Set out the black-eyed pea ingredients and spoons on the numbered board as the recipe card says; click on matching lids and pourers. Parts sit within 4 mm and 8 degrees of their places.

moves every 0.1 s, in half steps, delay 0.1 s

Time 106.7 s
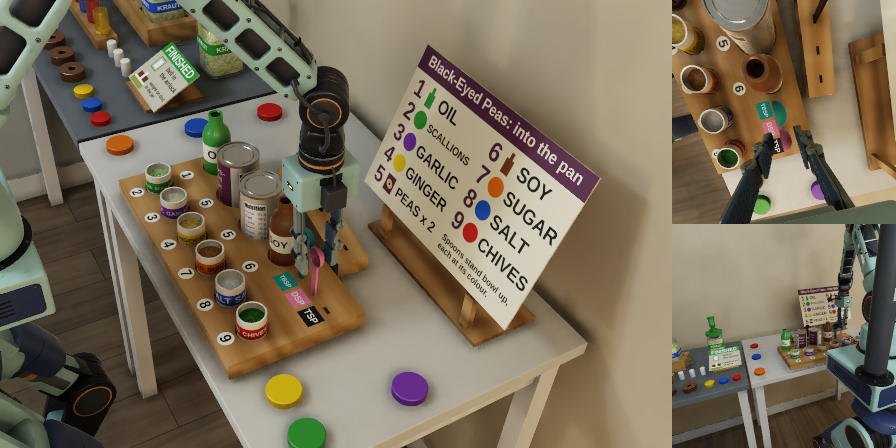C541 R501710469499600500588501548036e434584467

R500456500
R499430501
R499422504500500500497
R502430518
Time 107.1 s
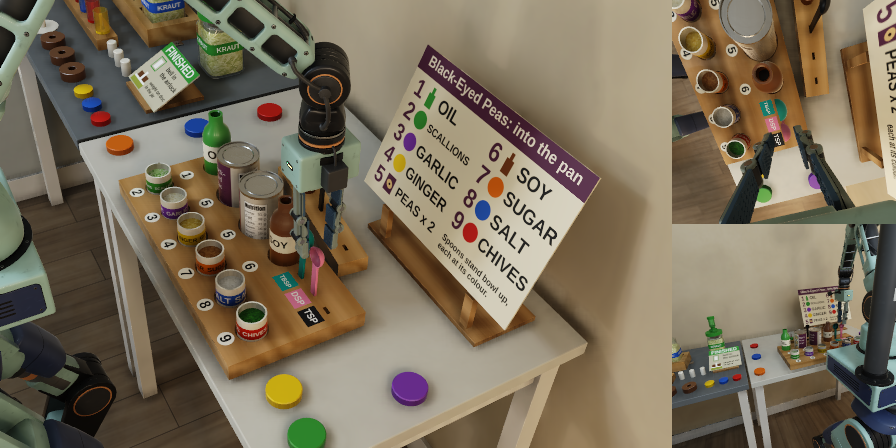C541 R501695470500600500588500548033e427579466

R502448538500502500500
R504476568500504500500e492502528
R504494593500504500500e503510542
R504504605499506501500
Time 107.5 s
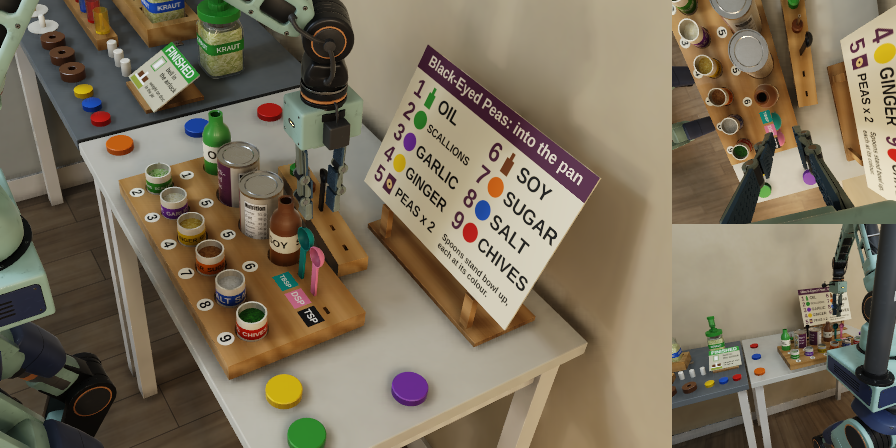C541 R502690484500600500589500546033e425579471

R506508609500506500500
R506518609500506500500
R505524606
R504528602503504500500
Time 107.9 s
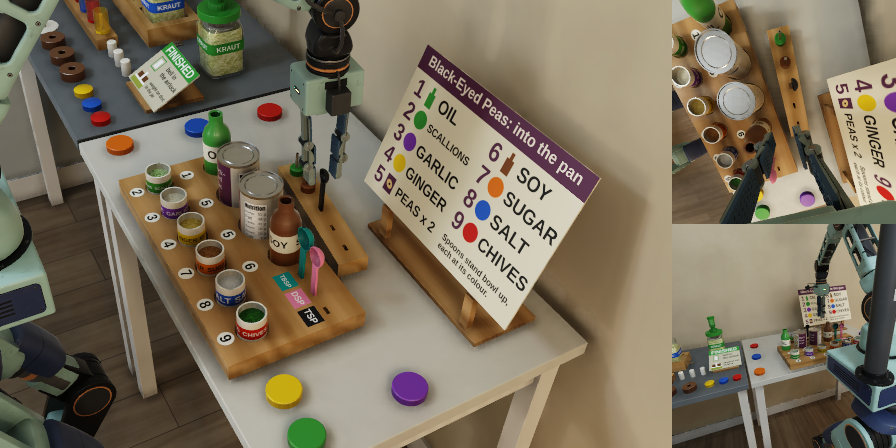C541 R503694510500600499591501542033e429584481

R504526590503506500500
R504518568
R502512547501502499500
R502506521
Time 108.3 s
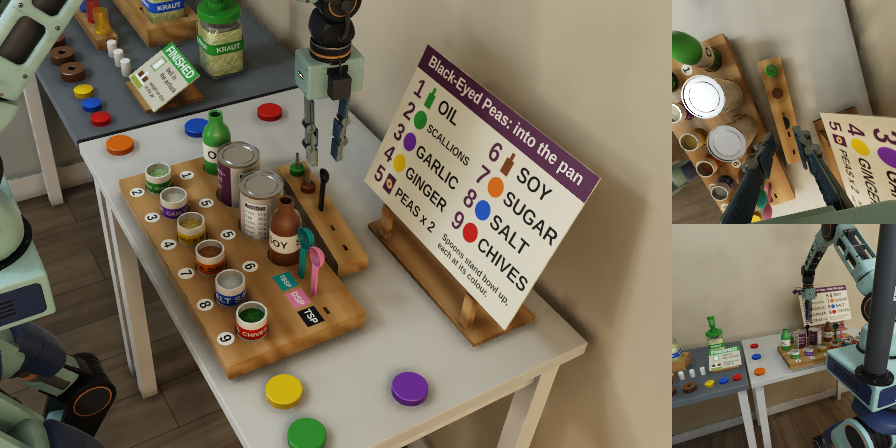C541 R504698523500600499592501540033e432590489

hold
hold
hold
hold
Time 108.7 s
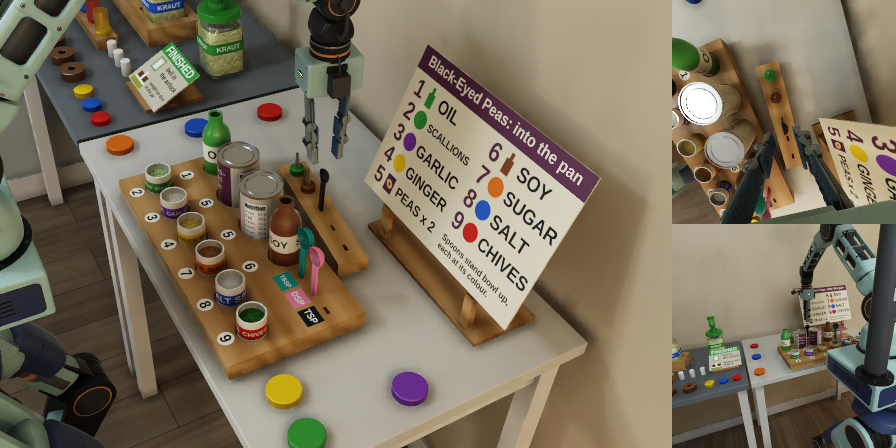C541 R504698523500600500592500540033e432590489

R499520499
R499542496500502500500
R500546497
R500538500
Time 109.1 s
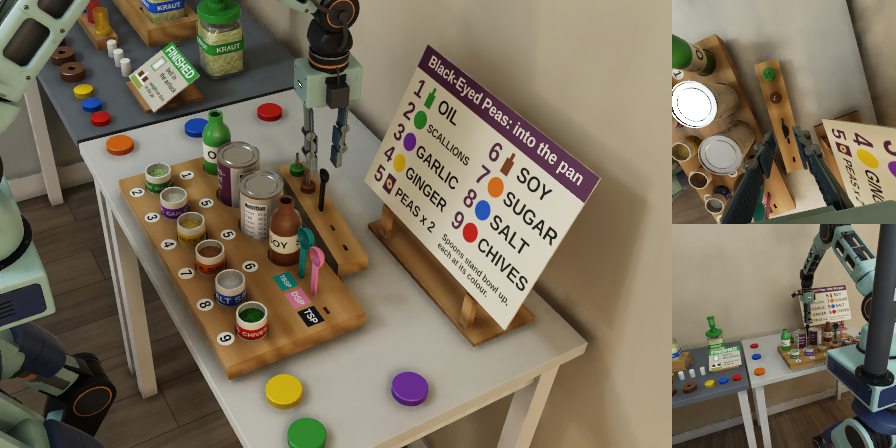C541 R504705523500600500592500539033e434592490

R500534500
R500532500500500500474
R500524500
R500514500
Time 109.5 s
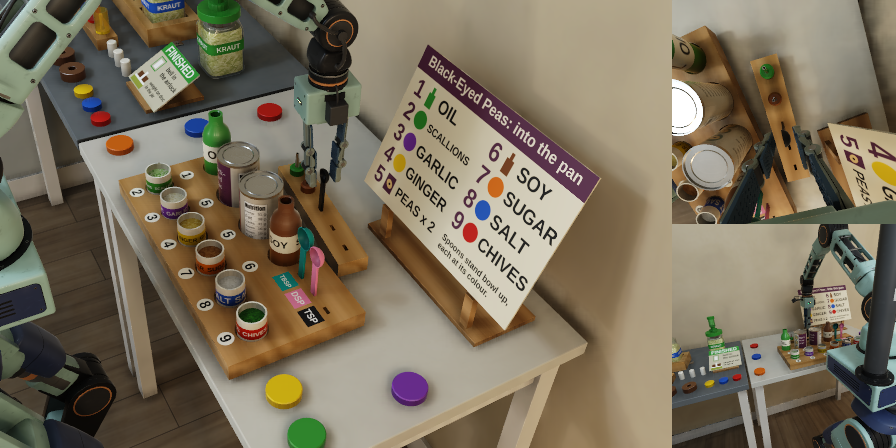C541 R504712523500600500592500539027e436595491

hold
hold
hold
hold
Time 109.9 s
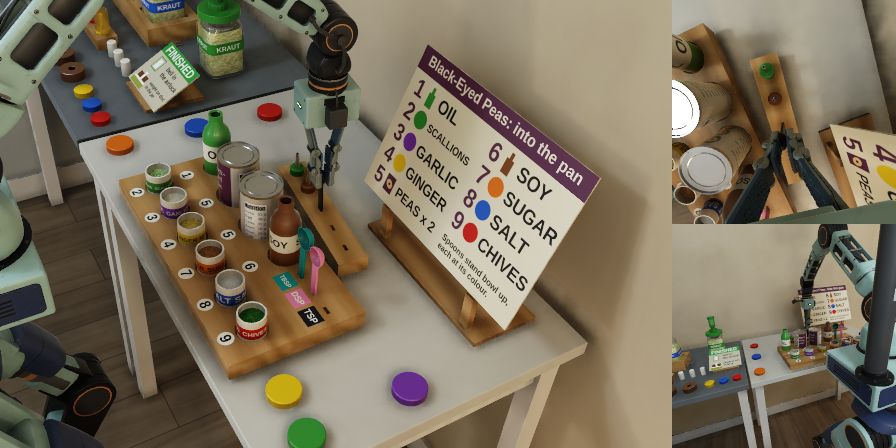C541 R503712523500600500592500539010e436595491

R503500500500500500497
R503500500501500499497
R500500500501500499497
R500500500501500499497
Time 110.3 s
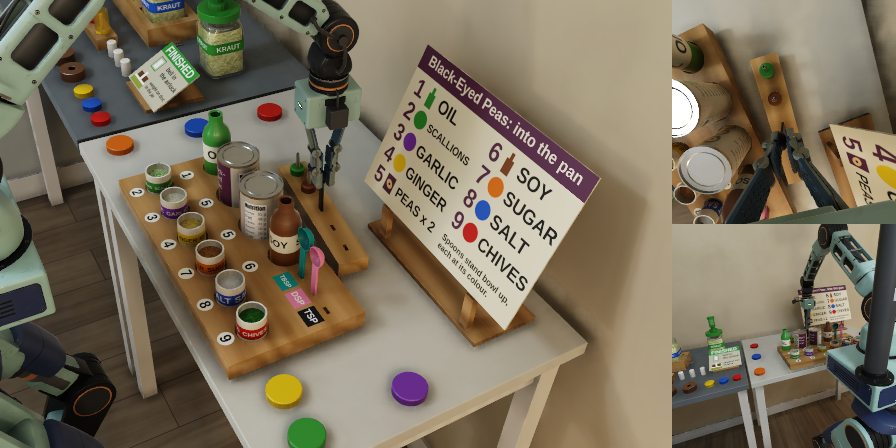C541 R504712523500600500592500539010e436595491

R500496500500500500497
R500482500499500499497
R500462500499500499497
R501438499500500500497e479478493
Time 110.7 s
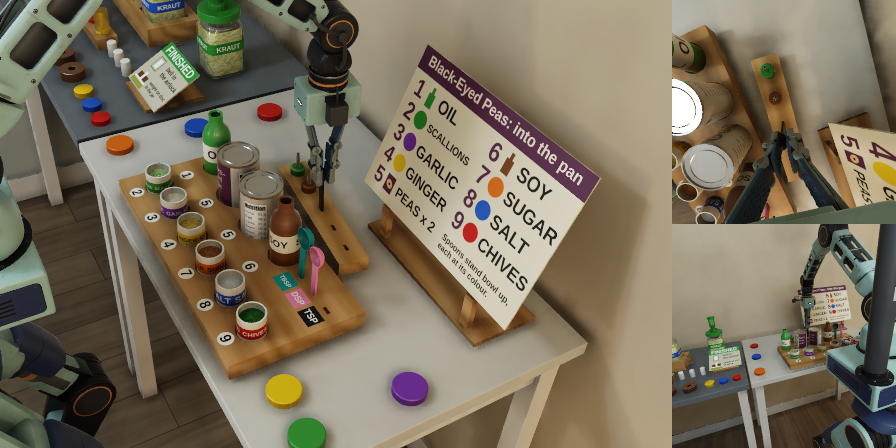C541 R504708523500600500592500539009e435593490

R506428494500500500497e479478490
R517438488500498500497
R531458474500498500497
R552480456500498500497
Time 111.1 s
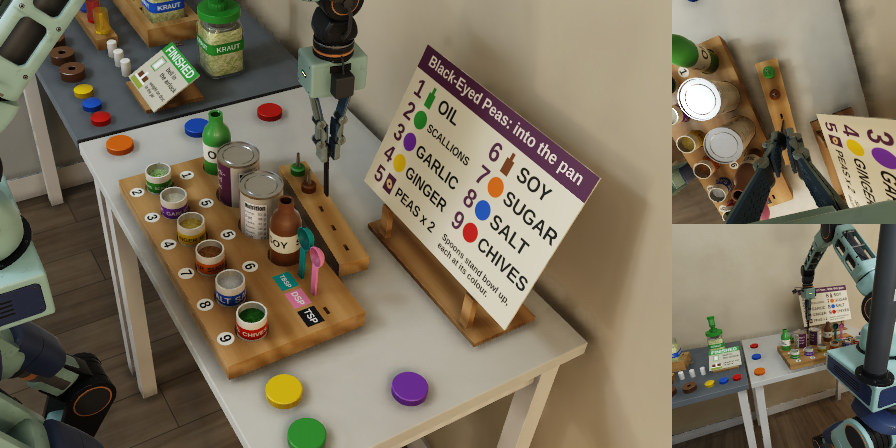C541 R507695520500600500592500540009e433590487

R564496440500498500497
R568504424500496500497
R560506413500494500497
R543504408500494500497
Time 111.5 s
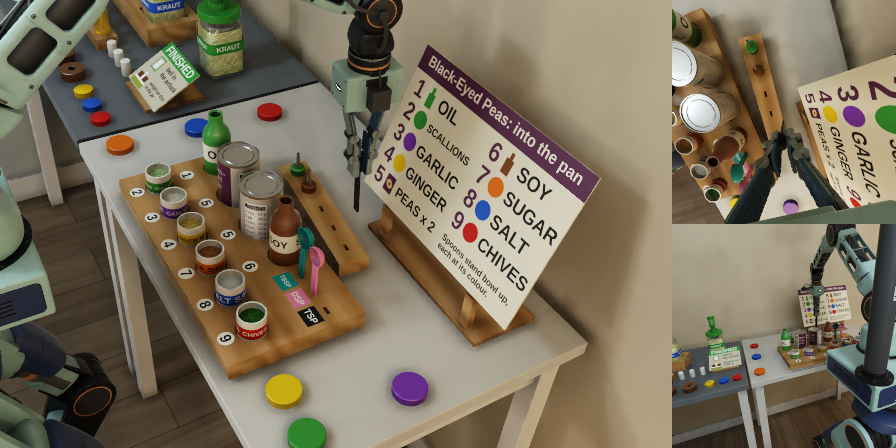C541 R522695502500600500590500543009e442594481

R529504399500496500500
R504504398499496499500
R486504397499494499497
R466504403499494499500e476466465
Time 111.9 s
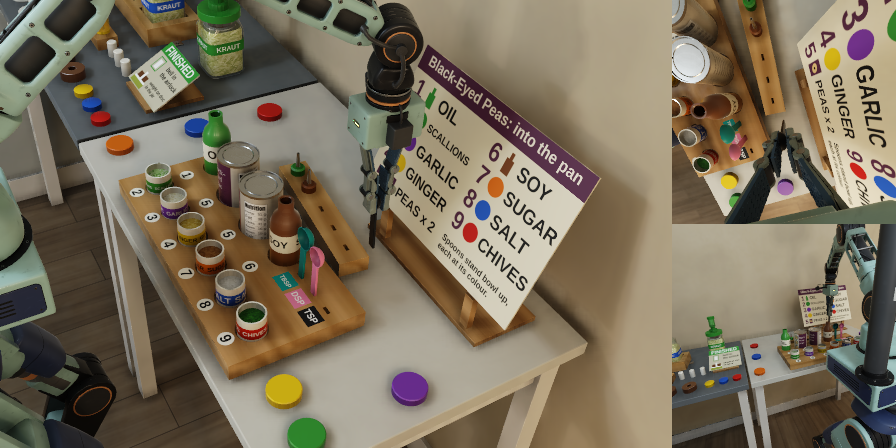C541 R522696480500600500589500546009e442591471

R454506407500496500500e467464468
R445508421500496500500
R447510431499496501500
R458514454499498501497
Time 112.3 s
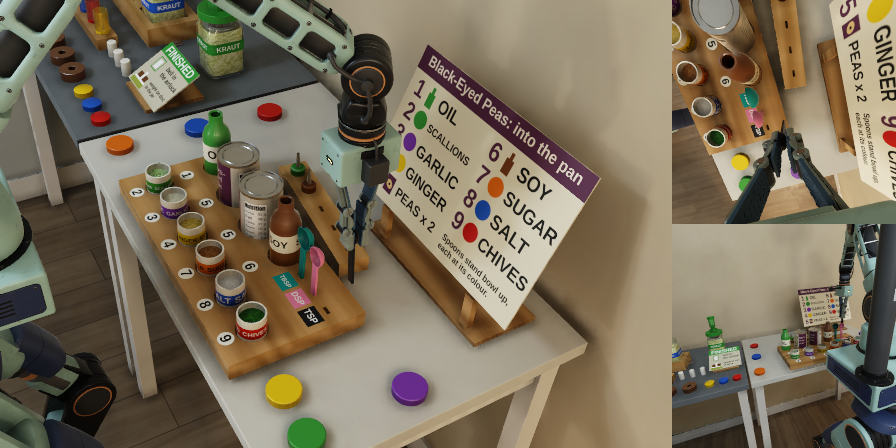C541 R512698464501600501587499549009e435584464

R476516473499498501500
R489510489
R496504496499500501497
R500500500500500500497
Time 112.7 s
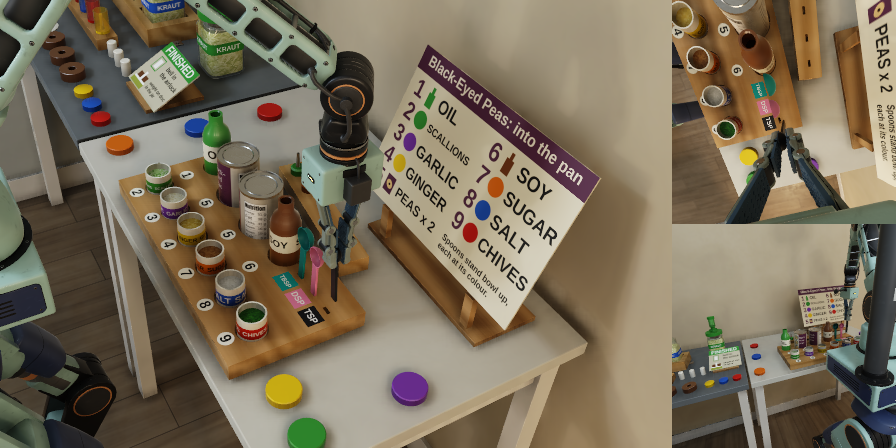C541 R508700461500600500587500549009e434583463

R500500500500500500500
R500500500
hold
hold
R491512497500502500500
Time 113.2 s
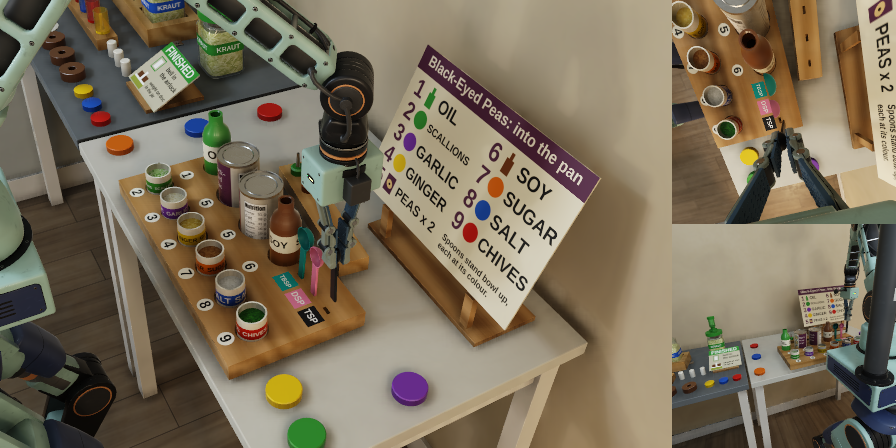C541 R508700461500600500587500549009e434583463

R483522495500504500500
R487522496500504500500
R496516499500502500497
R499516501
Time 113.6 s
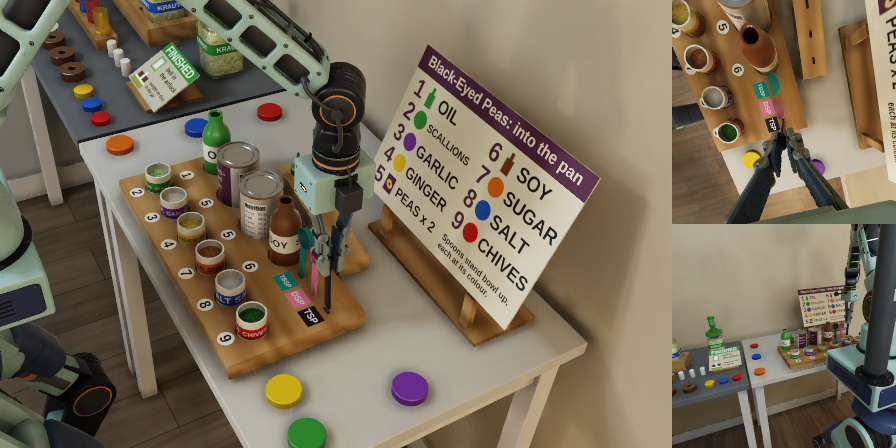C541 R506705460500600500588500547009e434583463

R500516500
R500518500
R500520500
R500520500
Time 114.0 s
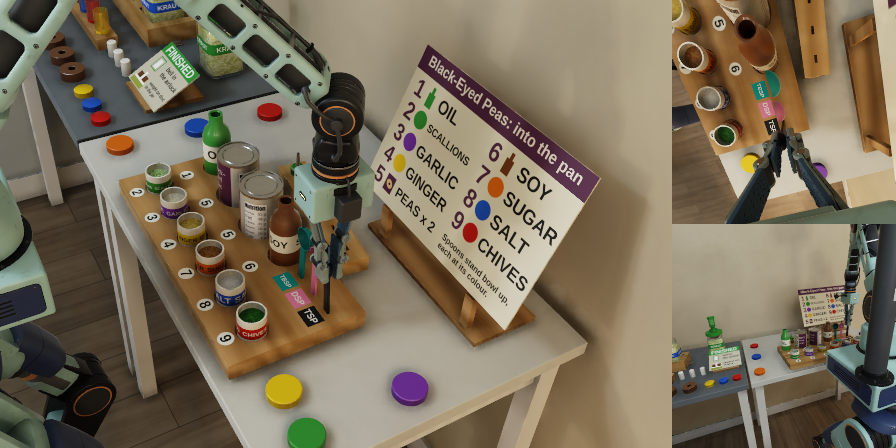C541 R506708460500600500588500547009e436584463

R500518500
R500512500
R500508500
R500504500500500500497
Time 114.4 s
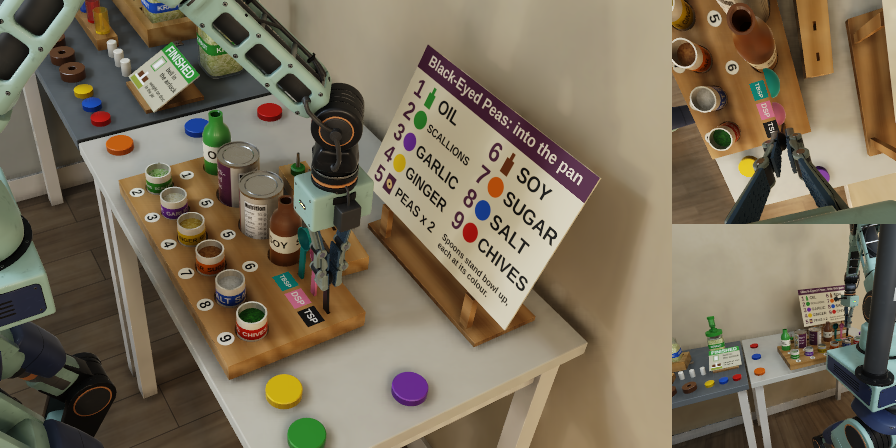C541 R506711460500600500588500547009e437585463

hold
hold
R500500500500500500497
hold
hold
R500500500500500500524
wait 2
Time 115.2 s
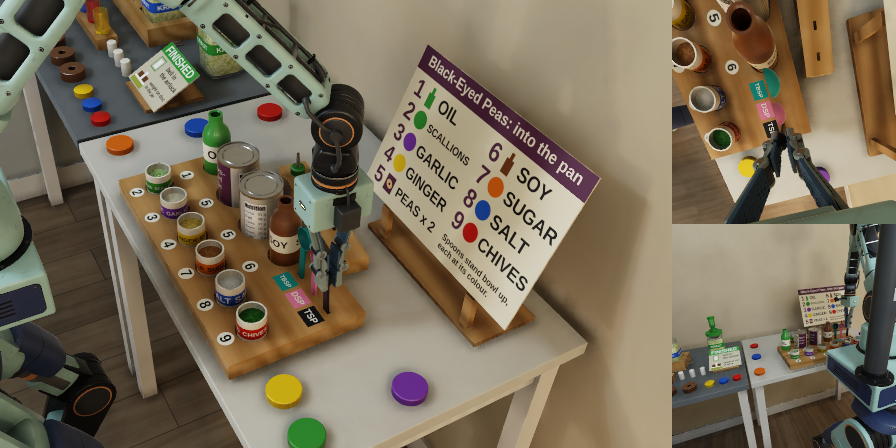C541 R506711460500600500588500547025e438586463

hold
hold
hold
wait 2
R500480500
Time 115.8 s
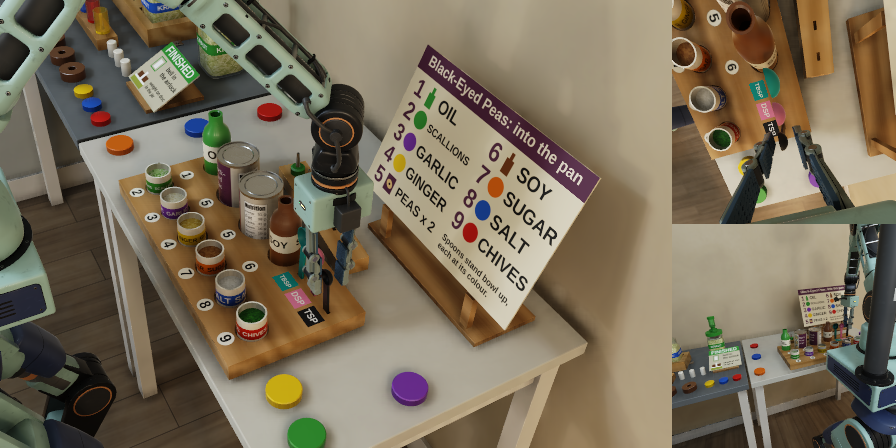C541 R506711460500600500588500547034e438586463

R500458500
R499436499
R499428496500502500535
R498440487500506500500
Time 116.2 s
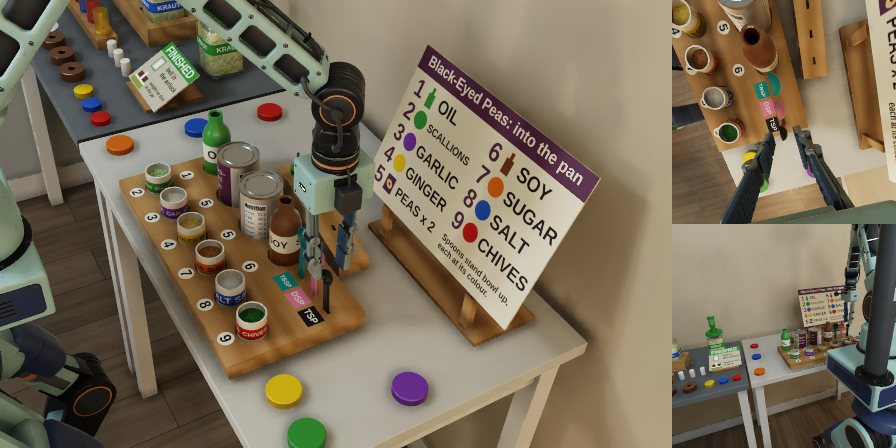C541 R506699460500600500588500547035e432581462

R497464475500512500500
R497500455500522500500
R492526436501532501500
R491546421501540501500
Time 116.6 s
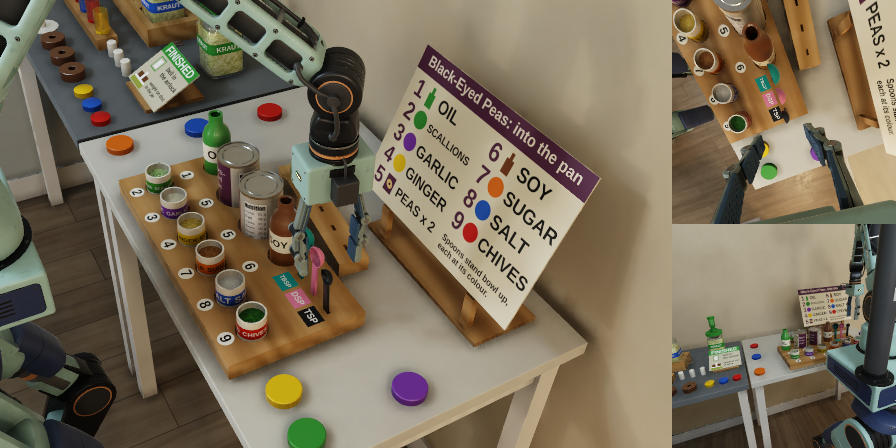C541 R505697450500600500595500532069e431580459

R491554412500546500500e530518487
R489556408500546500500
R490556407500548500500
R489556405500548500500
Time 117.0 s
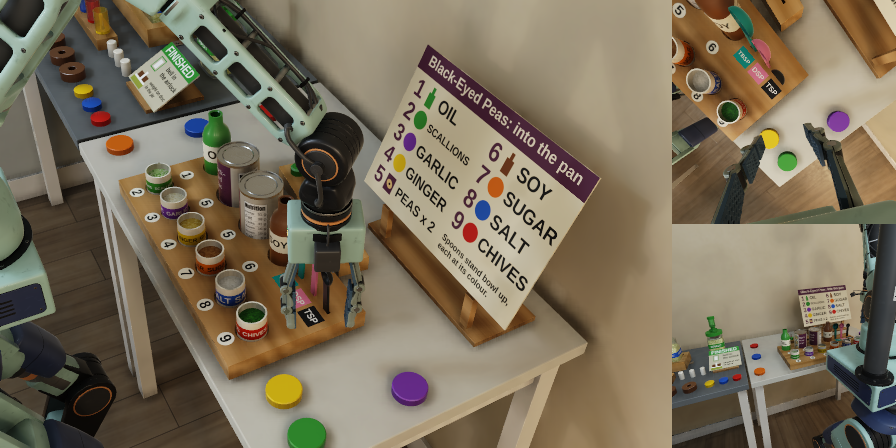C541 R502711428500600501600500492069e438585455

R489556408499546499500
R491552415497542500500
R491548421499538501500
R494534444500528500500
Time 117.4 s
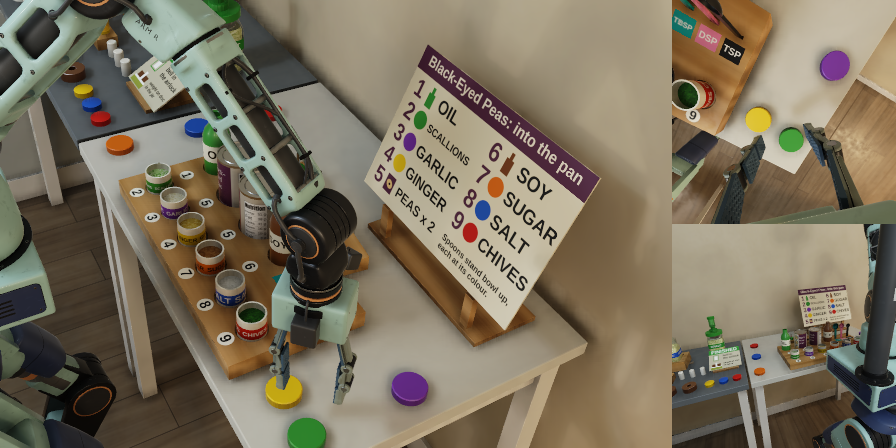C541 R500721412499600500594501465069e446592447

R495522465499520499500
R497510483499510499500
hold
hold
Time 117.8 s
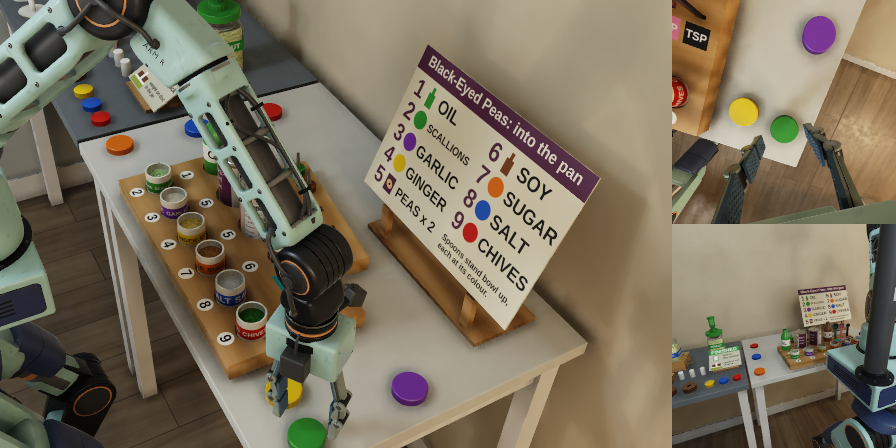C541 R500724407500600500590500457069e447594445

hold
hold
R503522500
R503542500
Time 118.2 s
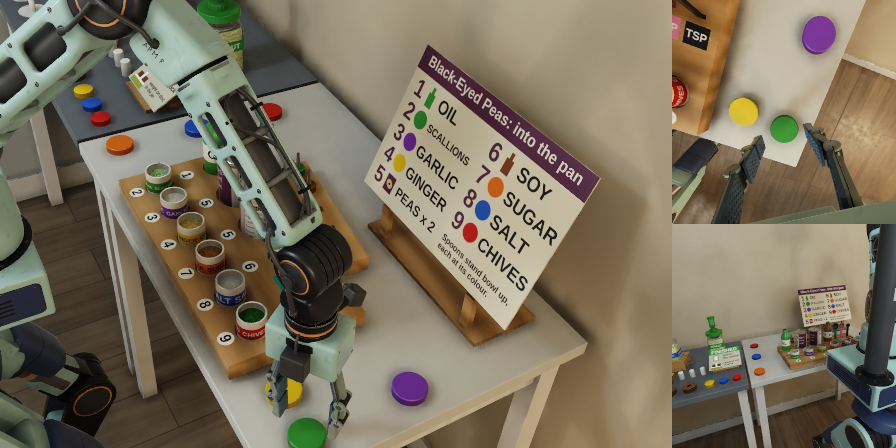C541 R500725407500600500590500457069e448595444

R501542499
R500530500500500500472
R500518500
R500508500
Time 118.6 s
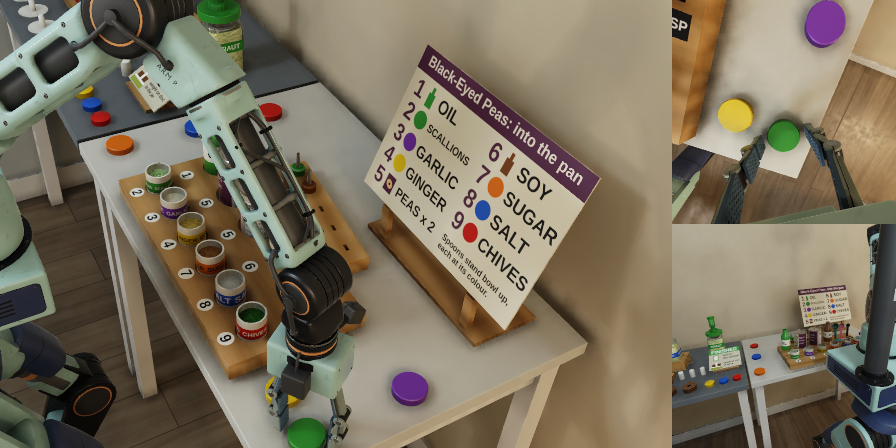C541 R500733406500600500590500457062e451598443

R500502500
hold
hold
hold
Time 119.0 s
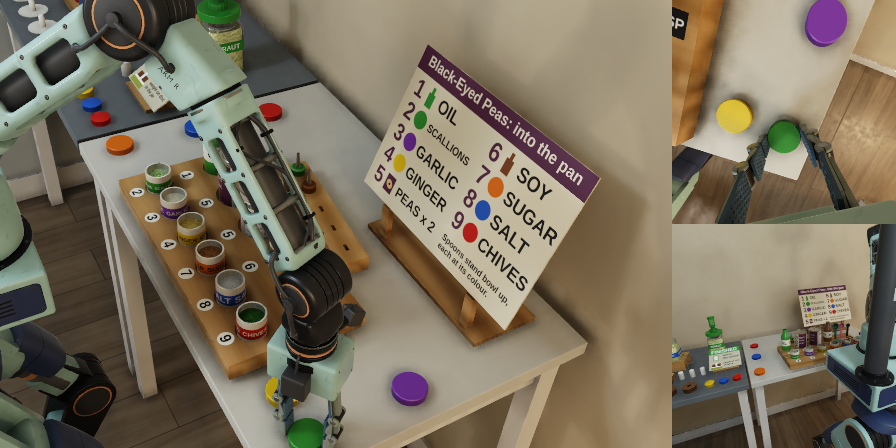C541 R500733406500600500590500457052e451599443

hold
R497482506e493490513
R492460514
R479446538
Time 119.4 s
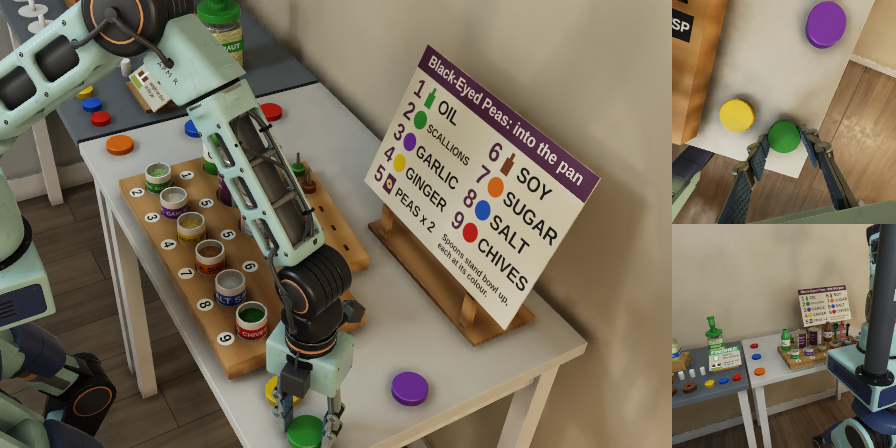C541 R499729408500600500590500457052e449596445

R468442561
R457444578
R453450585
R452454590
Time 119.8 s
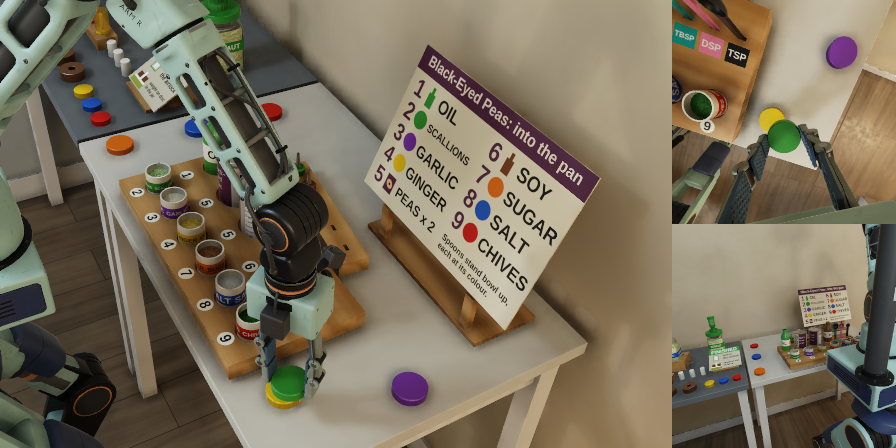C541 R491717424501600499590499457052e436584455

R450460591
R447472597e437466539
R447488597e445476536
R447496600e448480530
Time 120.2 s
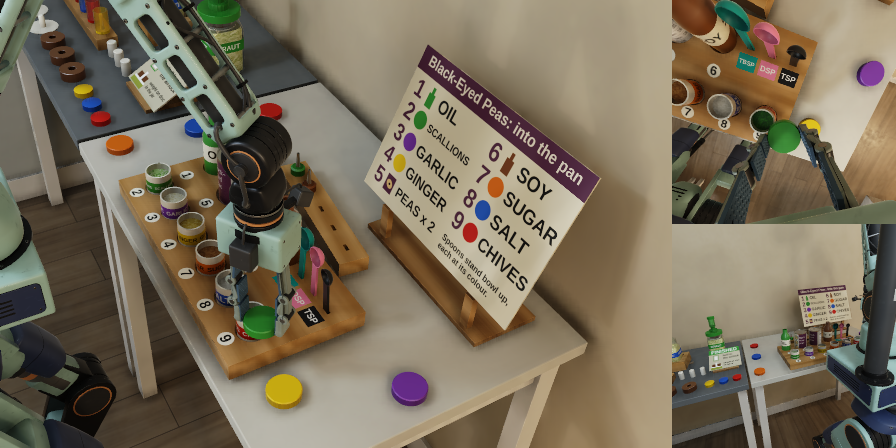C541 R479710445501600499590499457052e422576463

R447498597
R446498601
R447498600
R449498598
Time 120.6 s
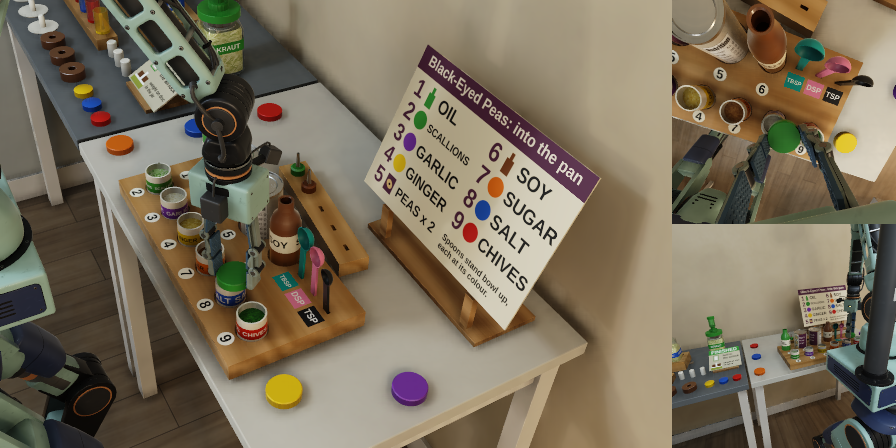C541 R468710466501600499590499457052e411572468

R447500600
R446500598
R445498600
R447498600
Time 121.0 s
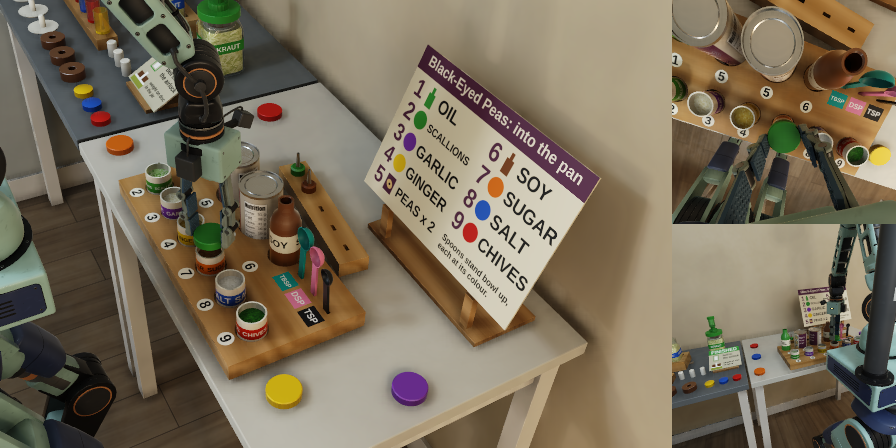C541 R456710488501600499590499457052e403571471

R447498600
R446498601
R446498598e479504533
R446498598e481506537
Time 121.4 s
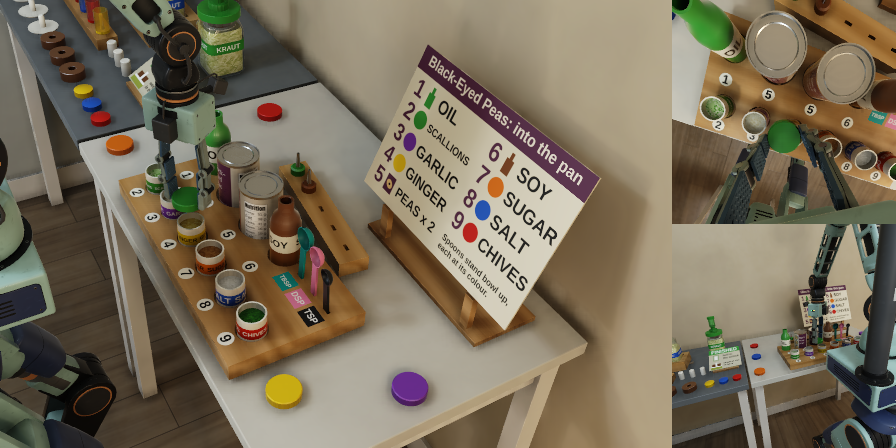C541 R444709510501600499590499457052e399571478

R447498597e482508536
R452498592e485510536
R454498587e486512534
R464498565e489510526
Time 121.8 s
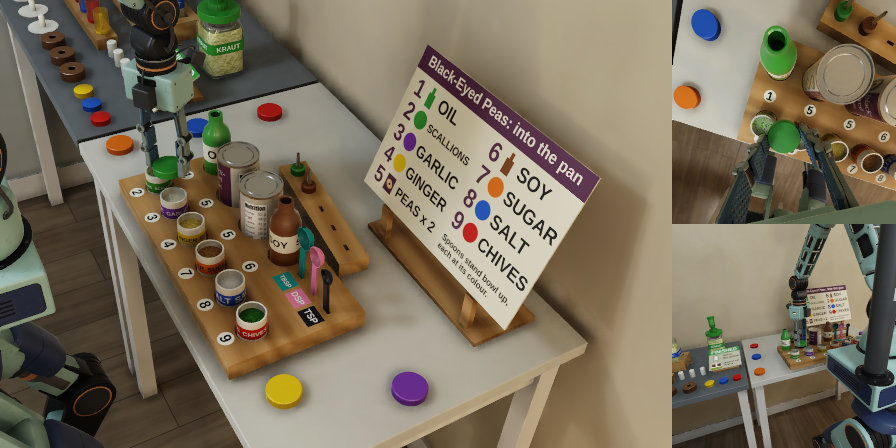C541 R433709532501600499590499457052e395573486

R478500540e493506516
R489500520e497502509
R497500506501500501500e500500503
hold
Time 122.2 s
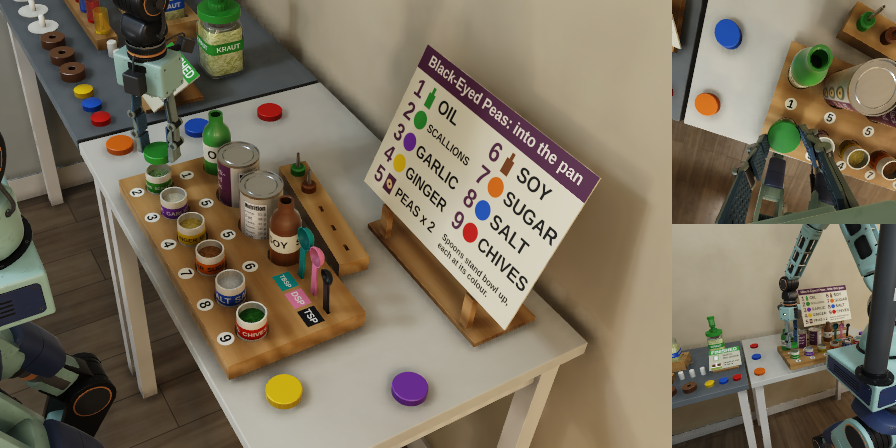C541 R430709536500600500590500457052e394574488

R501500499
hold
hold
hold
R496516490
